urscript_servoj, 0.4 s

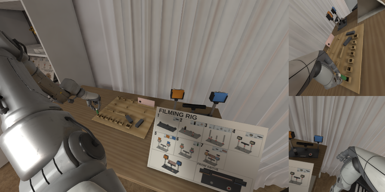R joints 69 57 -33 93 -101 82 -141, 649 -146 320, -10 28 -95, 98 21 -4, 104, tips 9 -10 133, 25 112 135, 7 113 135, -11 113 131. L joints 31 123 -103 98 32 36 41, 293 747 83, 4 11 -99, -93 37 0, 3, tips 16 -36 134, 17 -62 136, 7 -48 71, -11 -45 63. Torso joints 668. Base. Head 46 33. Camera 121 72 587, 58 61 -55, 72 -69 0
servoj([1.2060, 1.0004, -0.5802, 1.6239, -1.7544, 1.4376, -2.4607]) # right
rq_move(0) # right
set_thumb([0.009, -0.010, 0.133]) # right
set_index([0.025, 0.112, 0.135]) # right
set_middle([0.007, 0.113, 0.135]) # right
set_ring([-0.011, 0.113, 0.131]) # right
servoj([0.5463, 2.1553, -1.7968, 1.7071, 0.5604, 0.6251, 0.7174]) # left
rq_move(249) # left
set_thumb([0.016, -0.036, 0.134]) # left
set_index([0.017, -0.062, 0.136]) # left
set_middle([0.007, -0.048, 0.071]) # left
set_ring([-0.011, -0.045, 0.063]) # left
set_torso([0.668])
set_base([0.000, 0.000, 0.0000])
set_head([0.8092, 0.5718])

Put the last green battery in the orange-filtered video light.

servoj([1.2052, 1.0008, -0.5798, 1.6234, -1.7539, 1.4370, -2.4617]) # right
servoj([0.5532, 2.1835, -1.7374, 1.7822, 0.5494, 0.5225, 0.7947]) # left
rq_move(255) # left
set_thumb([0.016, -0.043, 0.132]) # left
set_index([0.018, -0.055, 0.134]) # left
set_base([0.000, 0.000, -0.0005])
